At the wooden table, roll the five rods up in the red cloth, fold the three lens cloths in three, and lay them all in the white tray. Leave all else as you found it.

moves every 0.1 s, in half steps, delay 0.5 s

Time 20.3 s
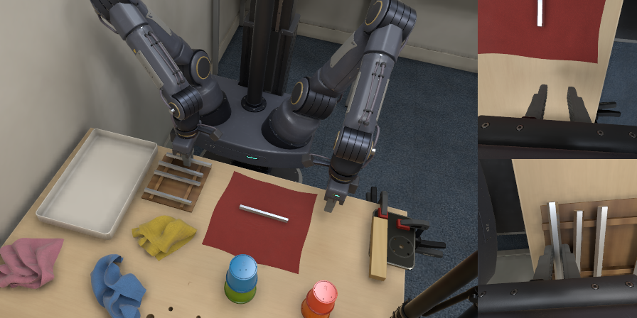C549 R482738452500600500473500404013e435638499 L578726410500600500530500595030e600629474

R574500456e537524425
R572500457e544522433
R573498455497502499500e549522437
R573498455e551524440
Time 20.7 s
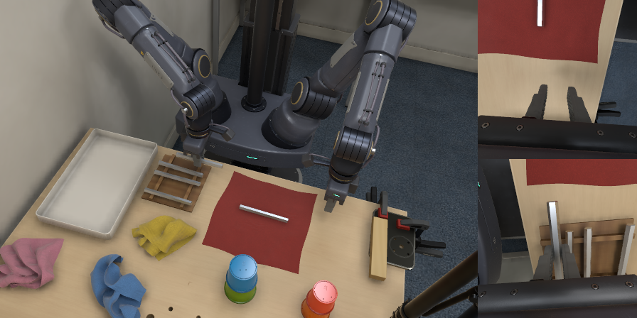C549 R495734443500600500473500404013e438640488 L578726410500600500530500595030e600629474

R571498456
R571498456
R571498456
R570498457500502500500
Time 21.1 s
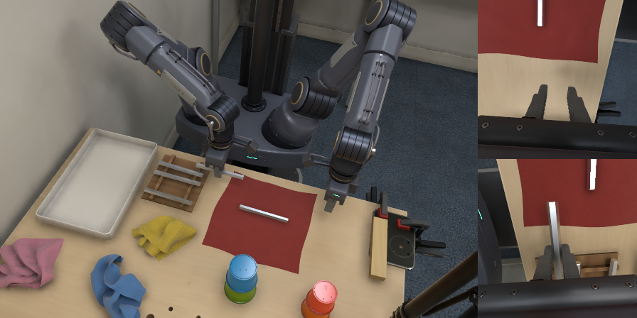C549 R508734435500600500472500404013e447645474 L578726410500600500530500595030e600629474

R566502459
R558512464
R545520474
R528528484
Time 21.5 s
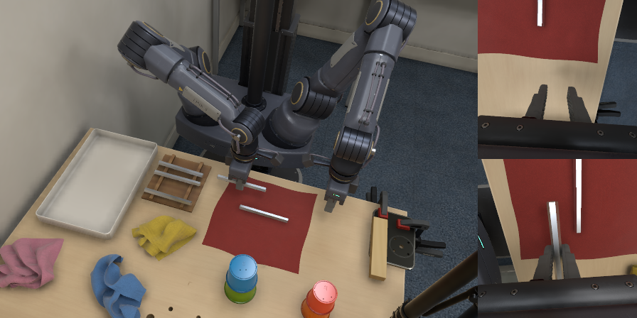C549 R523734426500600500472500404013e459650463 L578726410500600500530500595030e600629474

R512532493497502499500
R503526498
R501516502
R499508503
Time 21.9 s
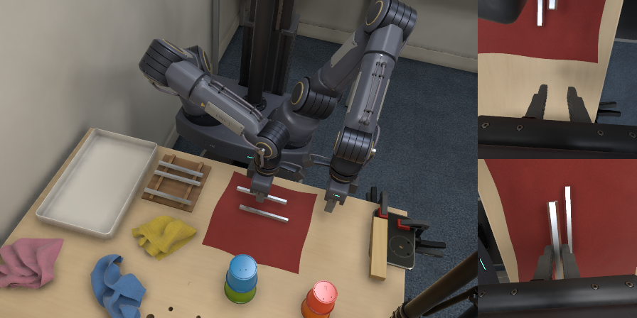C549 R536736418499600500471500404013e471656456 L578726410500600500530500595030e600629474

hold
hold
hold
hold
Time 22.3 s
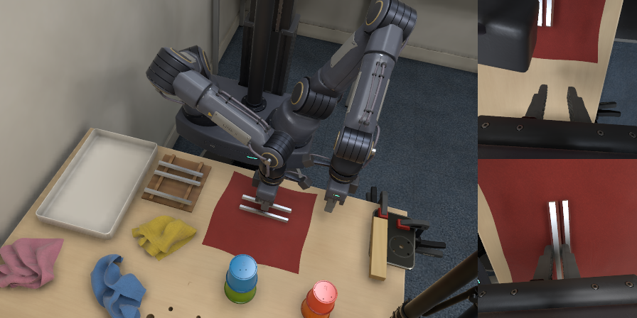C549 R537742417500600499470499405013e473658454 L578726410500600500530500595030e600629474

R498498501502500499500
Re493510495
R497500502
hold
R498500501
hold
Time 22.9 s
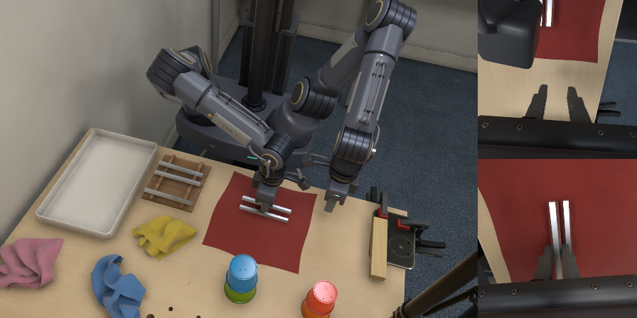C549 R537742417500600500470500405013e473658454 L578726410500600500530500595030e600629474

R498498501
hold
hold
hold
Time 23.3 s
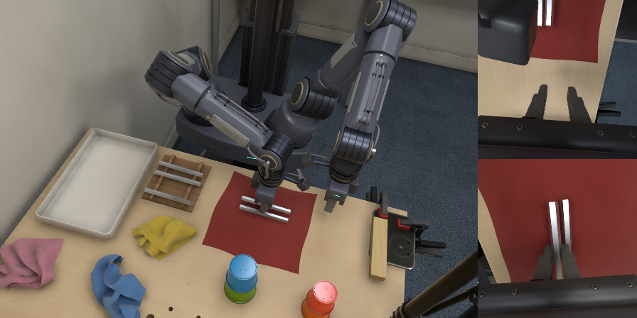C549 R537742417500600500470500405013e472659453 L578726410500600500530500595030e600629475

R499498503500500500510
R499498503500500500506
hold
hold
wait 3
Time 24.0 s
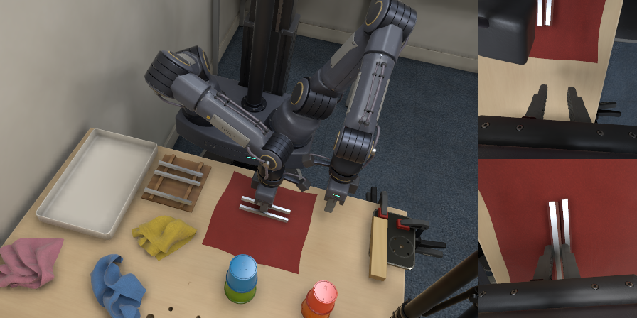C549 R537742417500600500470500405018e472659453 L578726410500600500530500595030e600629474

hold
hold
hold
hold
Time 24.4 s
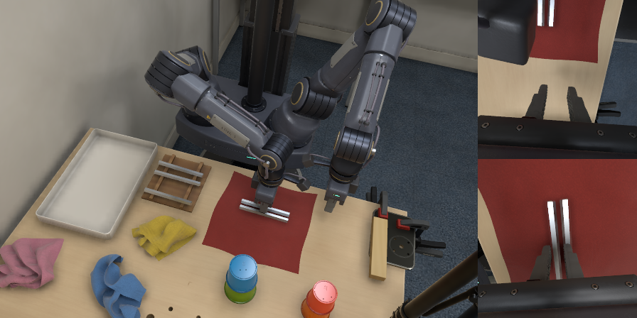C549 R537742417500600500470500405019e472659453 L578726410500600500530500595030e600629474

hold
R497500502
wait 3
R499490503500500500507
R499482503
R494470506
R484466509
R466470518
R446480527
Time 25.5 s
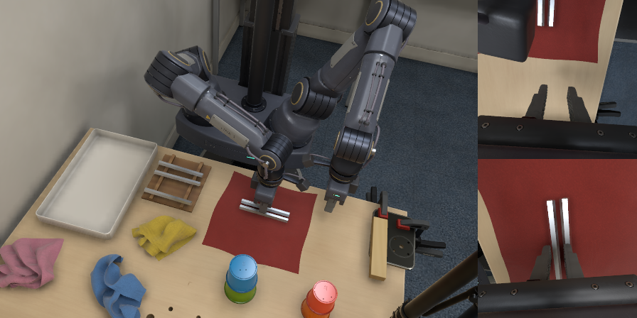C549 R537742417500600500470500405019e472659453 L578726410500600500530500595030e600629474

R431490533
R425496537
R424498540
R424498540e436480542
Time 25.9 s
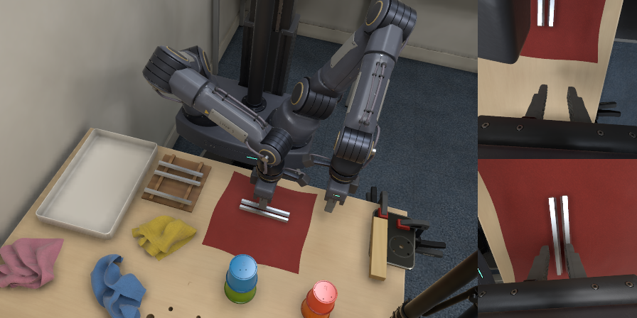C549 R535737418500600500470500405026e469656456 L578726410500600500530500595030e600629474

R423498538500502500500
R422500537
R423500538
R424500540
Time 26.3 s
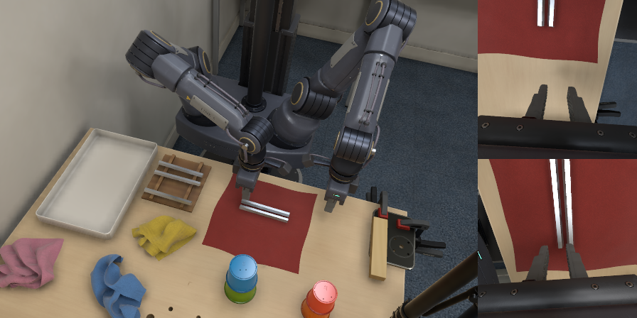C549 R520735424500600500470500405026e456649464 L578726410500600500530500595030e600629474

R421498539
R423498538
R423500538
R429502537e467488563
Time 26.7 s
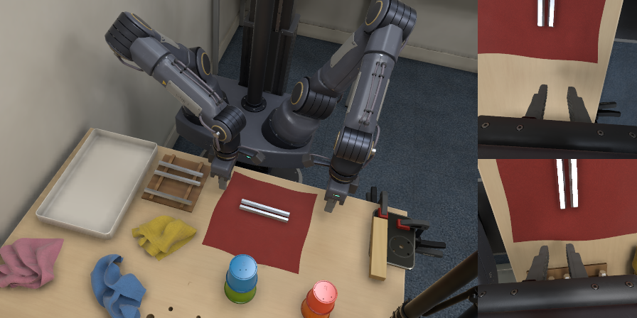C549 R503735433500600500469500405026e444645475 L578726410500600500530500595030e600629474

R439510531
R451520524
R470528515
R487532510
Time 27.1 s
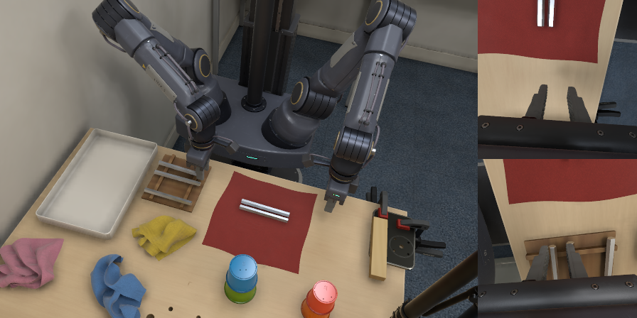C549 R488735440500600500469500405026e436641489 L578726410500600500530500595030e600629474

R496528505
R499518503
R498508501
hold
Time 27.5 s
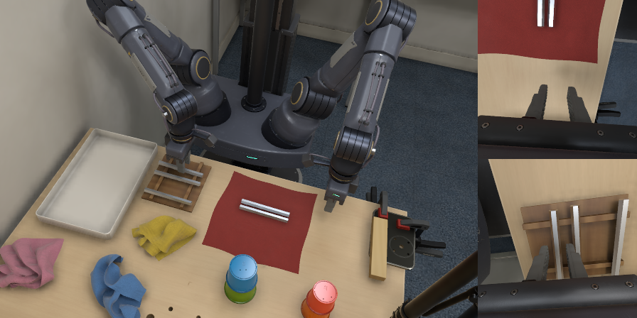C549 R477738445500600500469500405026e432640496 L578726410500600500530500595030e600629474

hold
R501498502
hold
hold
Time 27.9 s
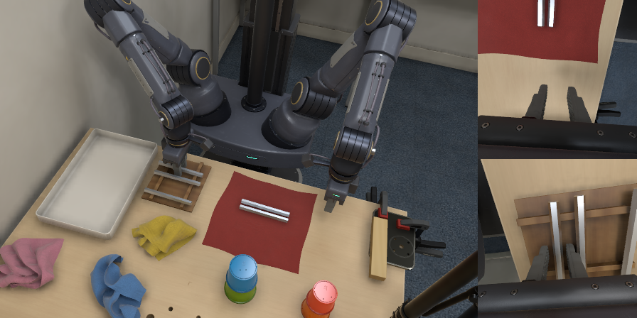C549 R476743446500600500469500405026e431642494 L578726410500600500530500595030e600629474

hold
hold
hold
R502498499499502498493
R501498497
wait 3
R501500502500500500493
hold
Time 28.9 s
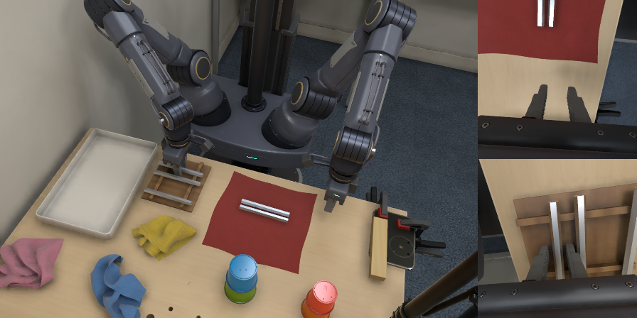C549 R476743446501600500468500405026e431642494 L578726410500600500530500595030e600629474

R501500502500500500495
hold
R499500503500500500495
R499498503500500500504
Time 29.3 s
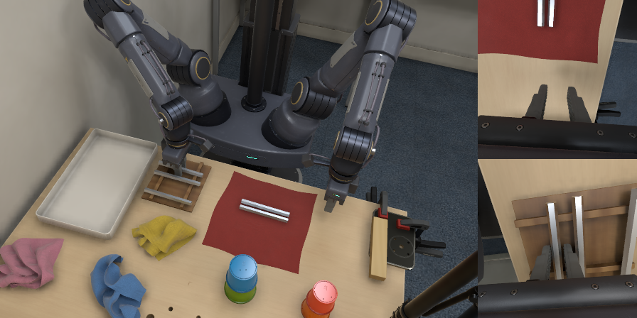C549 R476743445501600500468500405014e431642494 L578726410500600500530500595030e600629474

R501492502
R501484502
R503474501
R508466498
R524462493
R541464487
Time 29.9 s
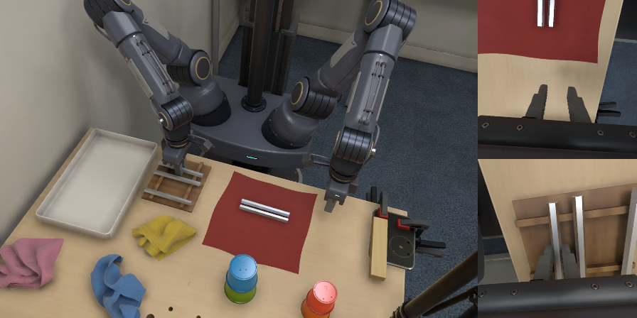C549 R476742446501600500468500405013e431641494 L578726410500600500530500595030e600629474

R561476481
R572490476
R578498475500498500500
R578500475e534520431
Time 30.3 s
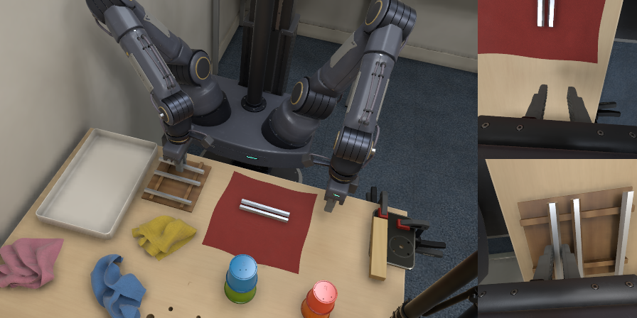C549 R478737445501600500468500405013e433640497 L578726410500600500530500595030e600629474

R578500475e538520434
R580500474e544520437
R578498475e548518444
R575498474e551518449
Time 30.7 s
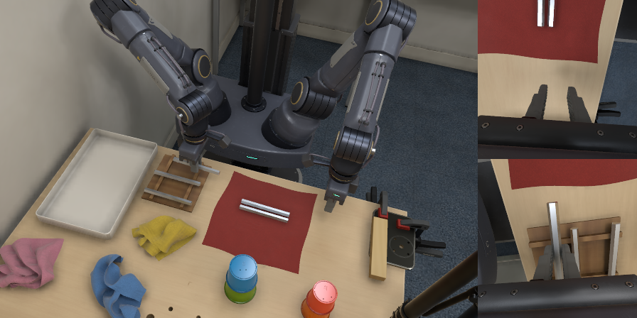C549 R492734440500600500469500405013e438641486 L578726410500600500530500595030e600629474

R577498473e555520451
R578500475e560520453
R576498476e561520457
R576500476498498501500e563522461
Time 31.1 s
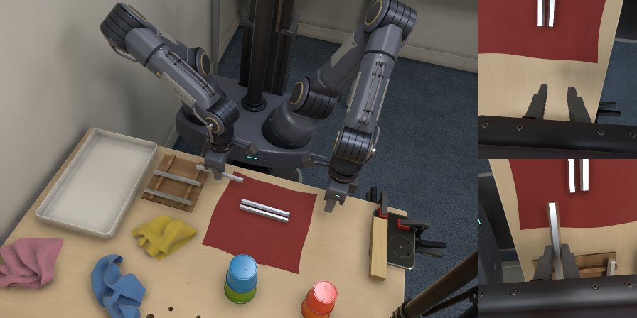C549 R508734435500600500469500405013e447645473 L578726410500600500530500595030e600629474

R574506475
R564514479
R546528484
R526538494
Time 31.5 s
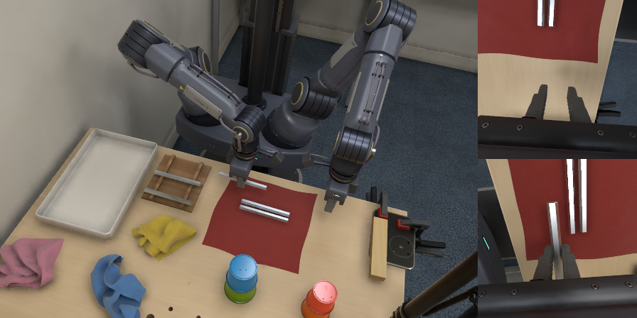C549 R524734429500600500469500405013e459649464 L578726410500600500530500595030e600629474

R511540498
R503534501
R498524501
R498516501
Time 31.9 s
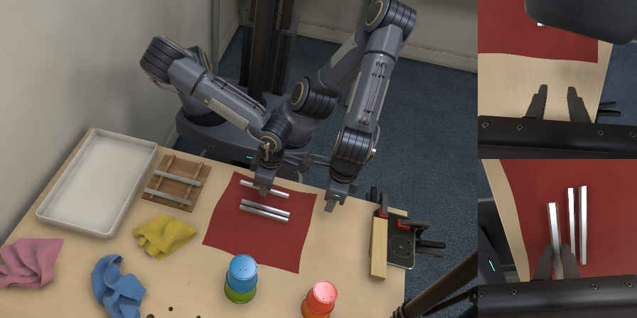C549 R538737424499600500470500405013e471654457 L578726410500600500530500595030e600629474

hold
hold
hold
hold
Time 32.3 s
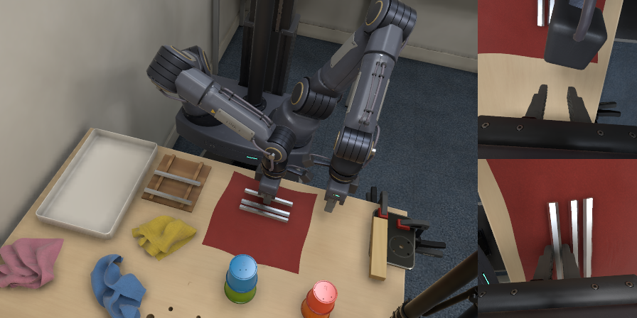C549 R539745424500600500470500405013e473657454 L578726410500600500530500595030e600629474

hold
R498498501
R497498499
R495498496
R495498496
R495498496
hold
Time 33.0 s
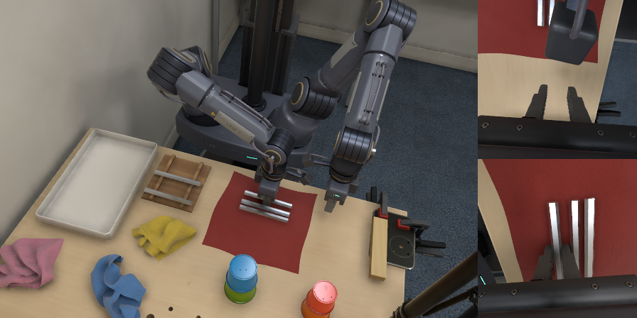C549 R539746424500600500470500405013e473658454 L578726410500600500530500595030e600629474

hold
R500498500
hold
hold
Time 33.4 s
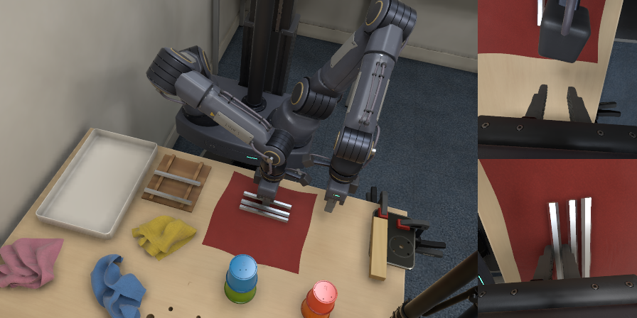C549 R539746423500600500470500405013e473658454 L578726410500600500530500595030e600629474

hold
R499500503500500500510
R499500503500500500504
hold
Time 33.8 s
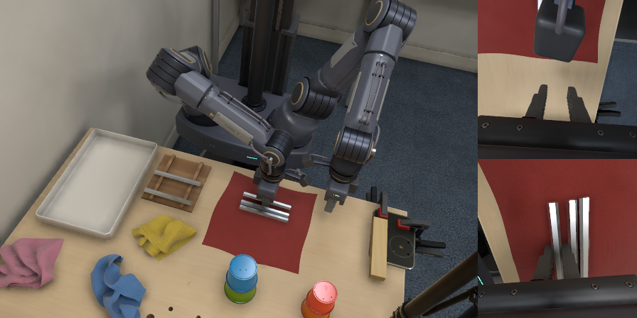C549 R539746422500600500470500405013e473658454 L578726410500600500530500595030e600629474

hold
hold
R498498501
hold
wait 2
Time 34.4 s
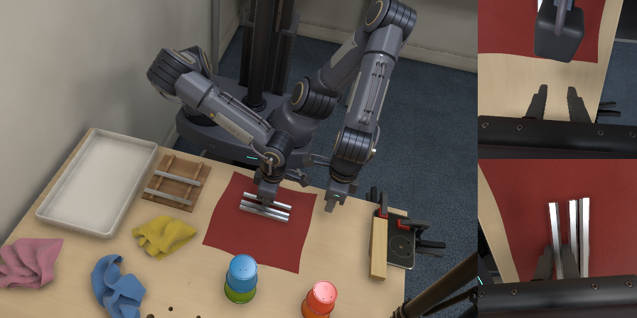C549 R539746422500600500470500405022e473658454 L578726410500600500530500595030e600629474

hold
R499492503500500500505
R499482503
R499468503
R495458503
R476456507500498500500
R456462512e454482520
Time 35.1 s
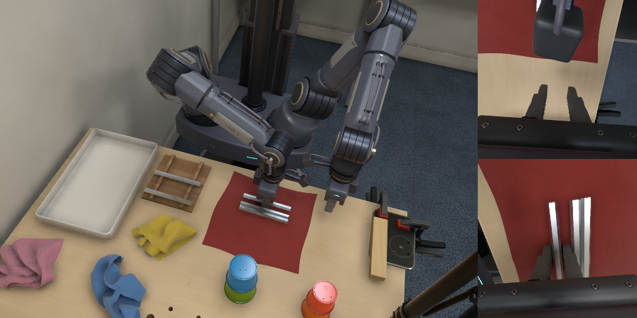C549 R539746422500600500470500405017e473658454 L578726410500600500530500595030e600629474

R434476518
R421490519
R413498521
R414500523
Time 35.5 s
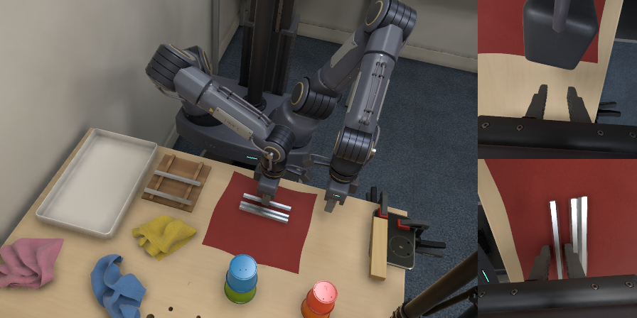C549 R537738423500600500470500404022e471655457 L578726410500600500530500595030e600629474

R414498523
R414498523502498499500
R415500522
R414500523500500500500e443490550
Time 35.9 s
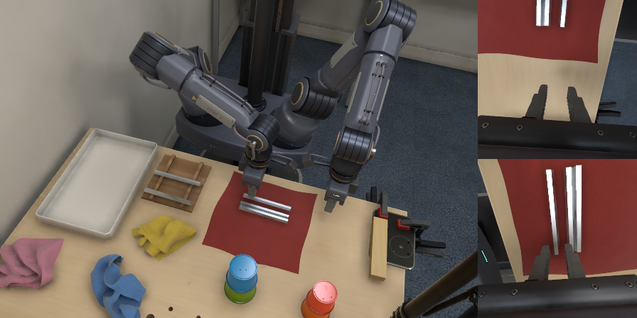C549 R524735426500600500471500404022e458650463 L578726410500600500530500595030e600629474

R415498522
R415498522
R417500521
R422502521500498500500
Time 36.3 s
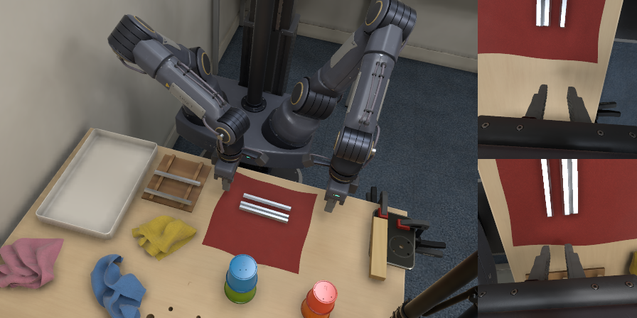C549 R506735430500600500471501404022e445646473 L578726410500600500530500595030e600629474

R431508517
R446518515
R467530510
R484532505
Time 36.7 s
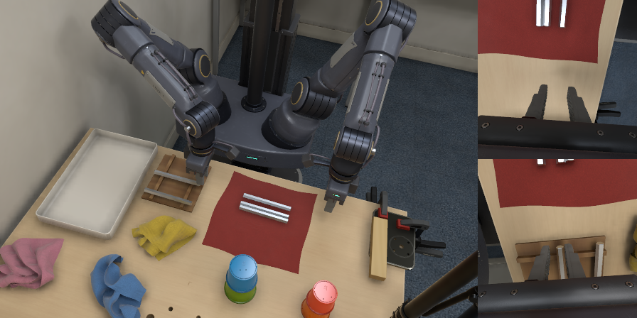C549 R486735435501600500471500404022e435644485 L578726410500600500530500595030e600629474

R497528502
R499518503
R501510502
hold
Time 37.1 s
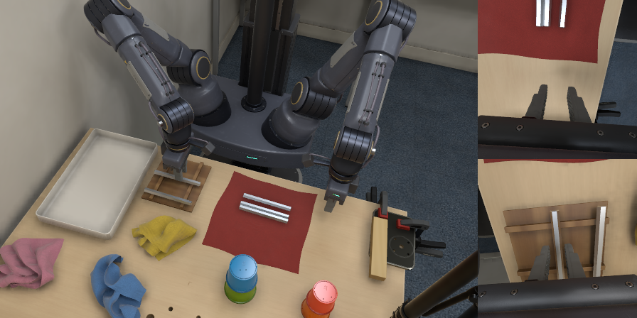C549 R475738437501600500472500404022e431643491 L578726410500600500530500595030e600629474

hold
hold
R501496502500500500493
R501494502
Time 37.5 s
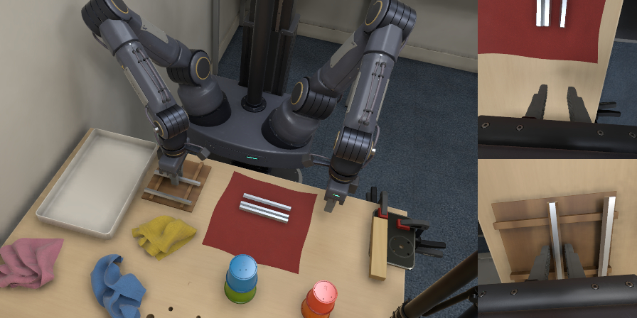C549 R474743438501600500472500404022e430645489 L578726410500600500530500595030e600629474

hold
hold
R501500502499500503494
hold
R501500502500500500500
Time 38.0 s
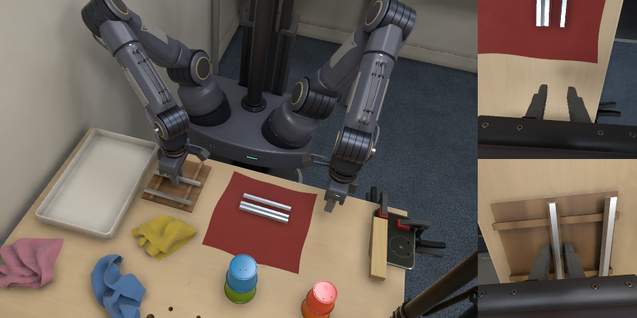C549 R474743437501600500472500404022e431645489 L578726410500600500530500595030e600629474

hold
R498500501500500500495
R498500501500500500504
R498498501
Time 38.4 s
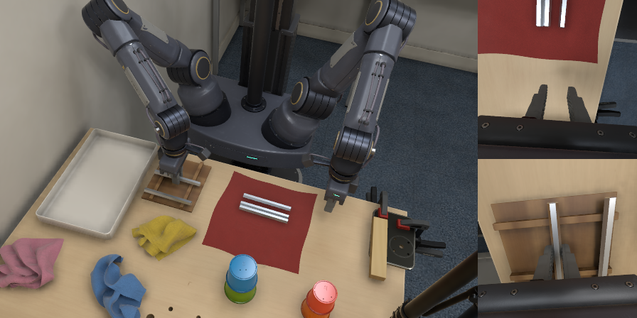C549 R475743437500600500472500404013e431644489 L578726410500600500530500595030e600629474

R501494502
R501486502
R505474501e499494510
R510464501e502492511
R525462499500502500500e510492501
R544466495e518494487
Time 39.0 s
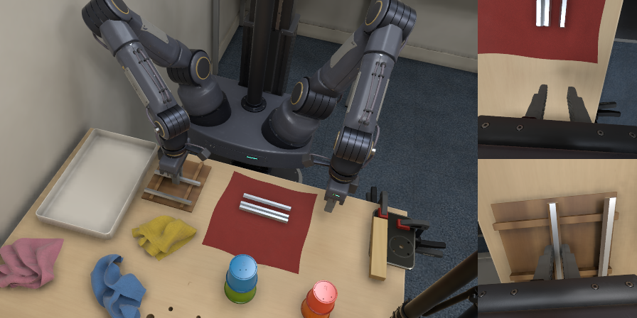C549 R474743437500600500472500404013e431645489 L578726410500600500530500595030e600629474

R563478493e523502468
R574492491
R580498490
R580498490
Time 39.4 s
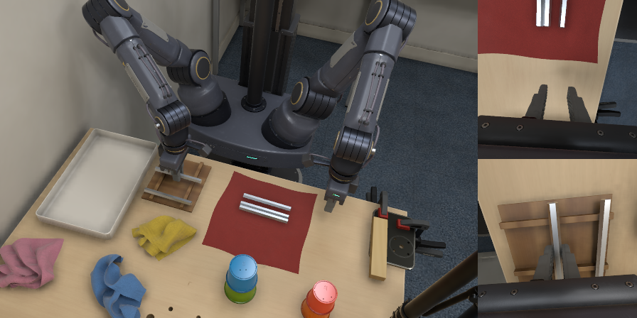C549 R477736437500600500471500404013e432643491 L578726410500600500530500595030e600629474

R580498490
R581500492
R583500491
R583498491
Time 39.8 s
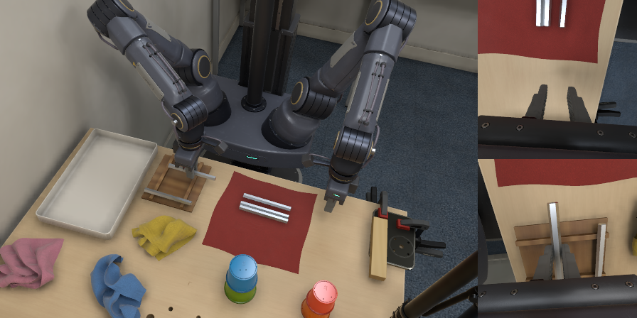C549 R491734435500600500471500404013e438644482 L578726410500600500530500595030e600629474

R580498490500502500500
R578500491e555518459
R583500491e557520459
R580500490e559518466
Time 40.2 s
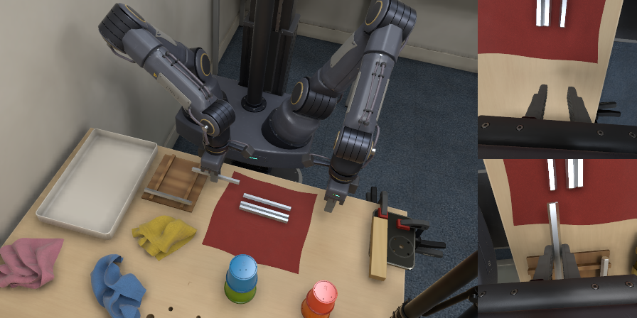C549 R508734433500600500471500404013e448646472 L578726410500600500530500595030e600629474

R574504491e559518470
R568514493e555520472
R548528495e542522477
R528540497e528522481
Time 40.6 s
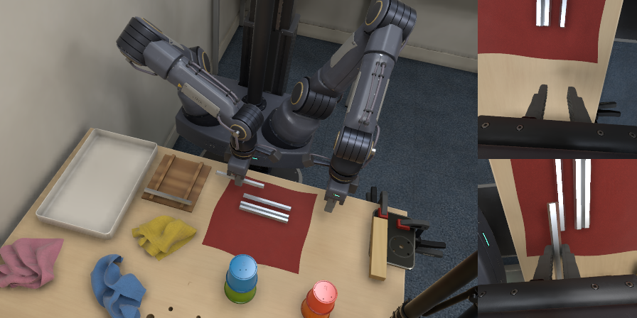C549 R523734431500600501470501405013e460649464 L578726410500600500530500595030e600629474

R510540501e514518485
R504534502e506514487
R498524501e502510492
R498516501e501508495
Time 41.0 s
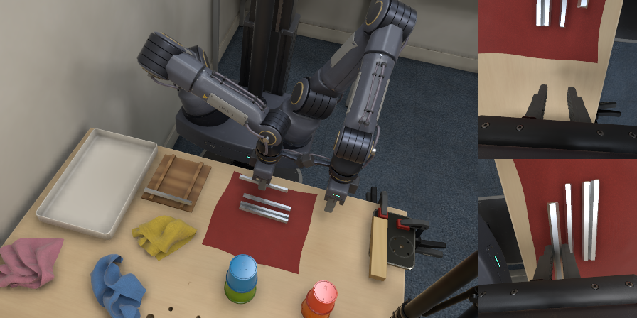C549 R538736429500600501470501405013e471653458 L578726410500600500530500595030e600629474

R498506501498502501500e501504497
R499502503e499502498
hold
hold
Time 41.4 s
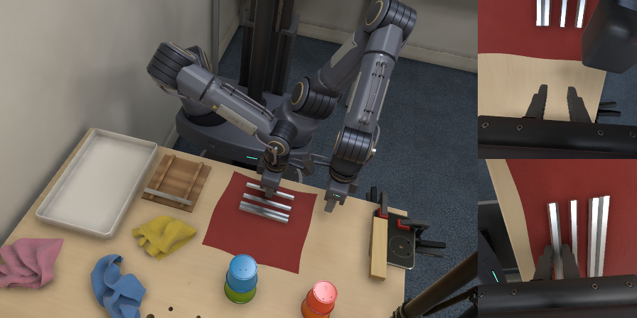C549 R541745429500600500470500405013e473656455 L578726410500600500530500595030e600629474

R497498499
R498498497
R497498495
R496498493
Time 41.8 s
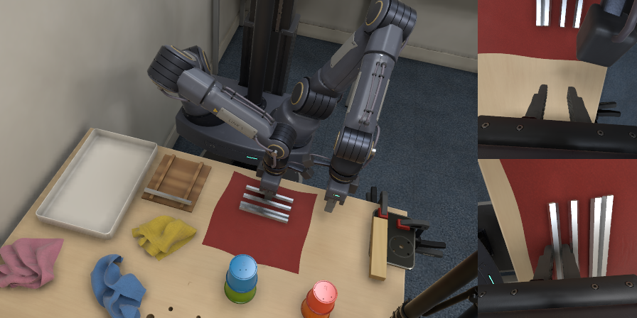C549 R541746429499600500469500405013e474657455 L578726410500600500530500595030e600629474

R495498491499498498500
R495498491
R497496490
R498496492
